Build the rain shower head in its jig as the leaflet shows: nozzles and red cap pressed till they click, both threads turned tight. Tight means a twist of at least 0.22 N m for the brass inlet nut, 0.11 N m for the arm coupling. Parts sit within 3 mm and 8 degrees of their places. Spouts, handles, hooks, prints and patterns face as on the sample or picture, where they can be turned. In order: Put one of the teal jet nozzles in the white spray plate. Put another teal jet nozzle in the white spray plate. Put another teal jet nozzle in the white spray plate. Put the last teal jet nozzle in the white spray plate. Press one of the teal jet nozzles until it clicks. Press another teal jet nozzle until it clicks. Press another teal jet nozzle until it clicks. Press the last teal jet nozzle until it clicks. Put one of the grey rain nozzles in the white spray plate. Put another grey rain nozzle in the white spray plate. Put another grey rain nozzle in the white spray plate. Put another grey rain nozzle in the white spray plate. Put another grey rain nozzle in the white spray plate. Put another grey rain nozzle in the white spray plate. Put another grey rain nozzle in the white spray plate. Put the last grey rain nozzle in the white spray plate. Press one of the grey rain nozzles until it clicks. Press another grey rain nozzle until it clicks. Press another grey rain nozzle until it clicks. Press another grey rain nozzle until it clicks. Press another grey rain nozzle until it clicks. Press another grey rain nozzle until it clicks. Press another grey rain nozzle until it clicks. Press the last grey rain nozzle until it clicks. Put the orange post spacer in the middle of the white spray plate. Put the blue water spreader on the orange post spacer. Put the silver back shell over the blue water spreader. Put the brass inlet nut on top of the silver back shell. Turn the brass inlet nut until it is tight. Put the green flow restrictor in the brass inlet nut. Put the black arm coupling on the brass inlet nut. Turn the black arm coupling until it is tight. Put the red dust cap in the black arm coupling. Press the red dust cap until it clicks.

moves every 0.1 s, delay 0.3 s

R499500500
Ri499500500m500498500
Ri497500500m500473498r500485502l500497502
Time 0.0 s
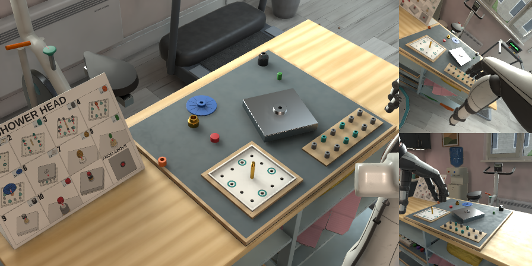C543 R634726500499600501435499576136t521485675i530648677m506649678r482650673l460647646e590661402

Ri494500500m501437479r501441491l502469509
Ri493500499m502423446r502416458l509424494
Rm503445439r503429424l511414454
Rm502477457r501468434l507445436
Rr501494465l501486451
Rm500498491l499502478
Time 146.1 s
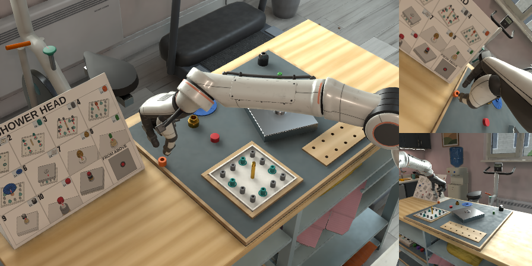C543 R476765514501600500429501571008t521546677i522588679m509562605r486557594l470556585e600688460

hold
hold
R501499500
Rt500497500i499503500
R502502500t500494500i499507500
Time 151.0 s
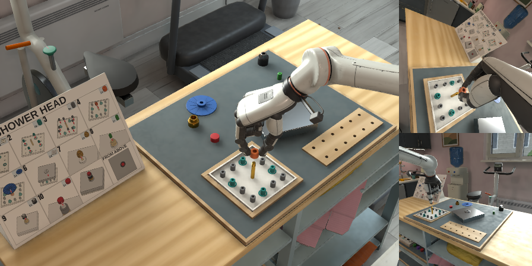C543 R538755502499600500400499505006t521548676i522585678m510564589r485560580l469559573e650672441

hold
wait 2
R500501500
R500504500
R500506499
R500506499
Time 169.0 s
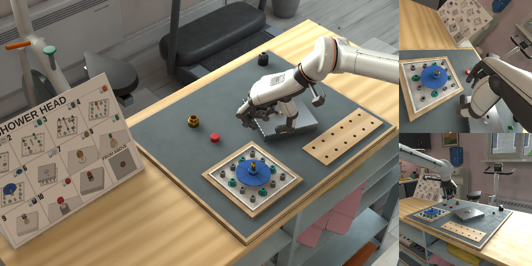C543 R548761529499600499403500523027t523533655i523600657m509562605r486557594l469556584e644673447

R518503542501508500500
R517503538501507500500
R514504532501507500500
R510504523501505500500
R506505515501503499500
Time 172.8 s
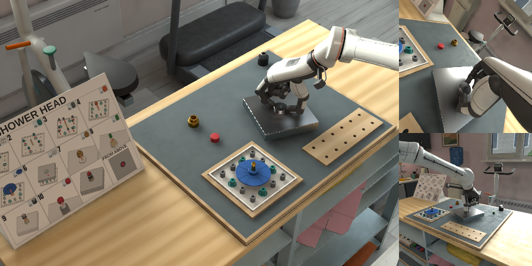C543 R561772562500600500410500544018t524538654i525594656m509562598r486557587l470556578e637676464

R485474461500493500500m501501496l500501497
R484479458499492500500
R483485456499492500500m500502498r500502499l500501499
R482490456499492500500
R482495455499491500500
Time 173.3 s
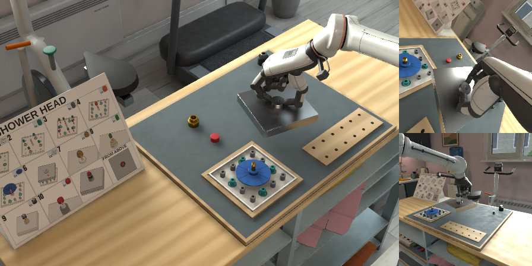C543 R555756548500600501406499535018t524538654i525594656m509562591r486558581l470558573e641673454

R482498455499491500500r499502499
R483501455499491500500
R483502457499492501500
R484502460499492501500
R487503467499493501500
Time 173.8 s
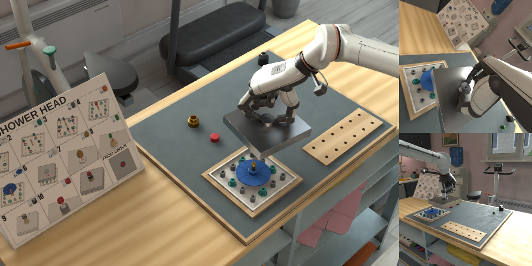C543 R546752523500600501402500520019t524538654i525594656m509564589r486560580l469559572e646672445

R491503477499495501500
R495505484
R498511492499499500500
R500518498
R501518500
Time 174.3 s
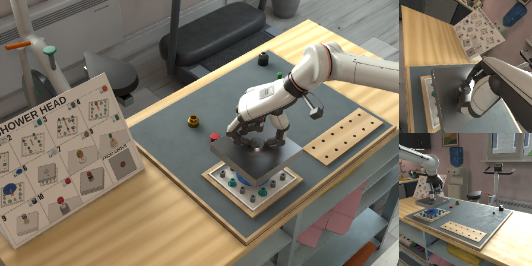C543 R538754504500600501400500507019t524538654i525594656m509564589r485561580l469559572e650672441

R501513501
R501506500
hold
hold
hold
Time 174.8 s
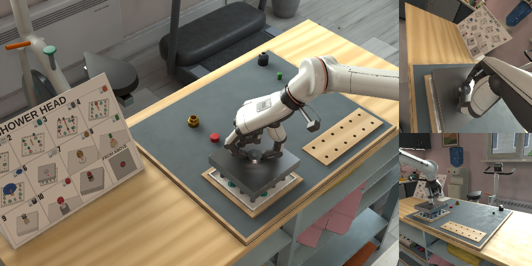C543 R537762502500600500400500506019t524538654i525594656m509564589r485561580l469559572e648672442

R501500501
R501502501
R501503500
R501503500
R501504500
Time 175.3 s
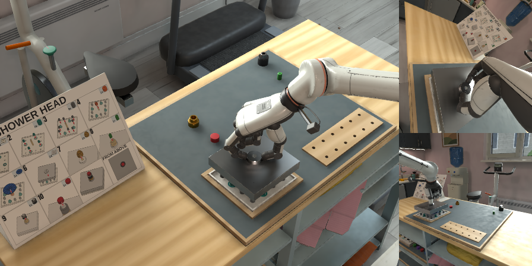C543 R537763502500600500400500506019t524538654i525594656m509564589r485561580l469559572e648672442

R501505500
hold
hold
hold
hold
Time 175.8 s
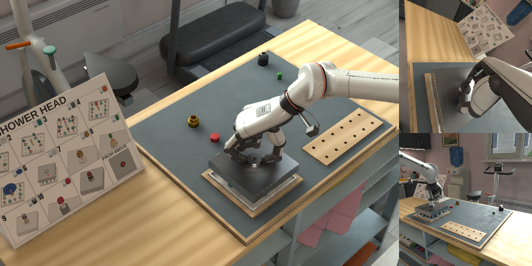C543 R537766502500600500400500506019t524538654i525594656m509564589r485561580l469559572e648672443

R501507500
R501515500
R500514500
R499507500
R500502499
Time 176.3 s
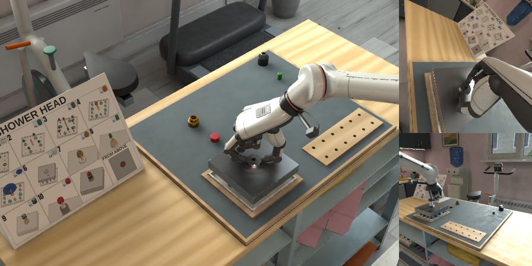C543 R538768502500600500400500506019t524538654i525594656m509564589r485561580l469559572e647672443

R502499498
R503498499
R503498501
R502499502
R501499502
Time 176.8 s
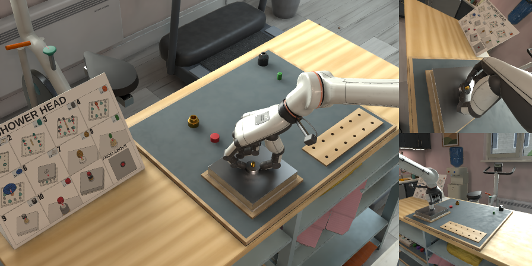C543 R537772502500600500400500506019t524538654i524594656m509564589r485561580l469559572e646672444

R500499501
R500499499
hold
hold
hold
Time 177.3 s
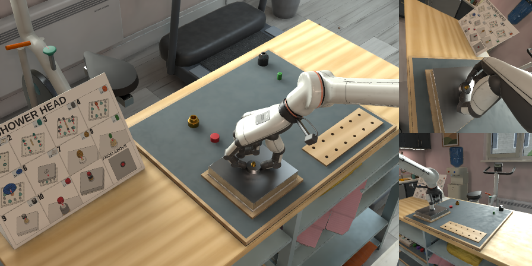C543 R538772503500600500400500506019t524539654i524594656m509564589r485561580l469559572e646672444

Rt501506499i501494498
Rt501500500i500499500
Rt500499500i500501500
Rt500499500i500502500
R501499500t499498499
Rt499497500i500502500
Rt499496500i499505500m500498506r500499502l501498504
R501499500i499504500m500499508r500497509l500498504
Rm499499508r500499507l501498508
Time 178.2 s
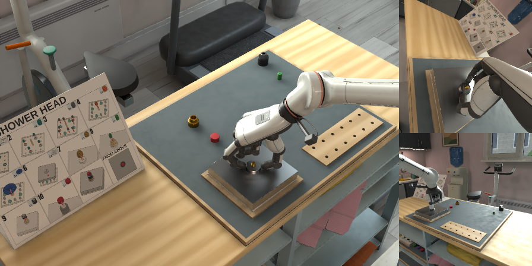C543 R537772502500600500400500506023t524536654i524596657m509564589r485561580l469559572e646672444

R501497500m499500509r500499504l501498506
R501487500m500499508r500500503l500500504
R501475500t500501500r500500503l500500502
R501468500m500500503r500500503l501500503
R501470500r500500503l501500502
